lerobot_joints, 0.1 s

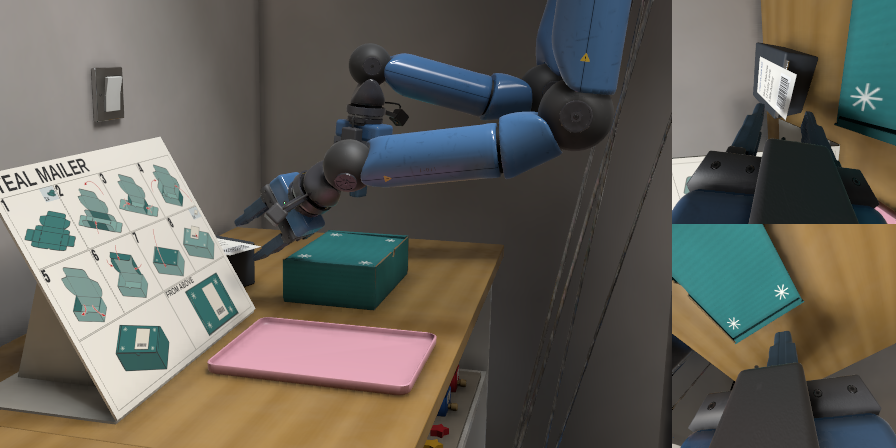R joints -20 7 98 -2 -100 -48, 474 -79 147, 9 0 -100, 92 -37 8, 0. L joints 2 -3 85 33 -33 -131, 580 165 105, 77 -27 -57, -54 19 -82, 52. Torso joints 834. Camera 83 1412 401, 27 -94 -20, -96 -28 0
{"right_j1.pos": -20.1, "right_j2.pos": 7.3, "right_j3.pos": 97.6, "right_j4.pos": -1.9, "right_j5.pos": -100.3, "right_j6.pos": -48.4, "right_grip.pos": 0, "left_j1.pos": 1.8, "left_j2.pos": -2.8, "left_j3.pos": 84.8, "left_j4.pos": 32.7, "left_j5.pos": -33.4, "left_j6.pos": -130.9, "left_grip.pos": 55, "t1.pos": 834.2}

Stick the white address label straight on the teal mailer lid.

{"right_j1.pos": -20.0, "right_j2.pos": 7.2, "right_j3.pos": 97.6, "right_j4.pos": -1.9, "right_j5.pos": -100.2, "right_j6.pos": -48.4, "right_grip.pos": 0, "left_j1.pos": 0.2, "left_j2.pos": 2.1, "left_j3.pos": 78.1, "left_j4.pos": 33.0, "left_j5.pos": -31.2, "left_j6.pos": -131.0, "left_grip.pos": 12, "t1.pos": 834.2}
